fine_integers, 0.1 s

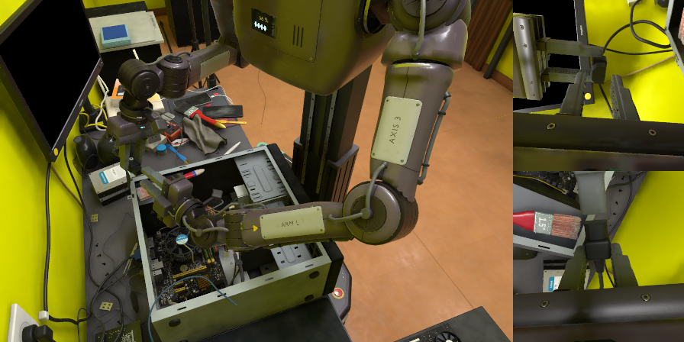R 374 -239 293, 32 -6 -94, 95 6 32, 27. L 376 -180 280, 3 -100 9, 33 -8 -94, 27. Base. Camera 635 401 901, -51 -47 -72, -67 74 0
37432,-23944,29273,19666,20595,2631,2666,37568,-17970,28004,2917,19352,-21099,2700,0,0,0

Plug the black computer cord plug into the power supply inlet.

37449,-24136,29242,19666,20589,2634,1451,37662,-20321,28116,3005,19313,-21131,2700,5,7,1
